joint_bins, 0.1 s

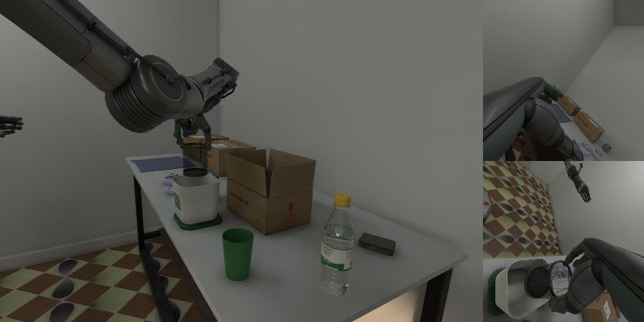R joints 35 30 69 66 -86 -93, 732 -352 258, 34 0 -94, 0 100 1, 49, tips 18 10 148, 18 100 149, 8 53 75, -12 51 67, -26 50 61. L joints 3 28 86 127 -22 -28, 663 364 291, 55 -82 -17, -82 -50 -29, 114, tips 18 13 147, 25 -124 148, 5 -124 149, -15 -125 145, -33 -123 122. Torso joints 908. Camera -63 -742 407, 94 27 -22, 28 -96 2

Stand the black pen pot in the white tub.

128 126 119 127 132 121 75 128 128 128 128 128 128 128 128 128 128 128 128 128 128 128 128 128 128 128 128 128 255 128 128 128 128 128 128 128 128 128 128 128 128 128 128 128 128
